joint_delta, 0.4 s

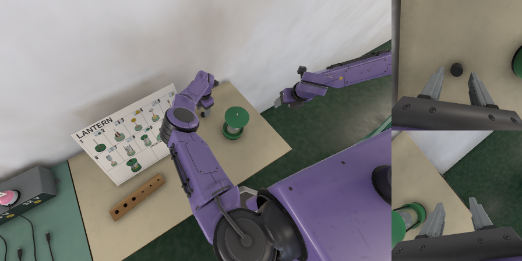R joints 105 62 61 137 36 92 73, 407 -214 180, 31 -12 -94, -37 -93 0, 49. L joints 84 8 62 52 83 75 -54, 600 77 46, 0 0 -100, -97 -25 0, 50. Torso joints 827. Base. Camera 120 299 814, 44 -16 -88, -39 -92 -3

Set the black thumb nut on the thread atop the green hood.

R500502500500501498499500 L472483500461501487489500 B500500500
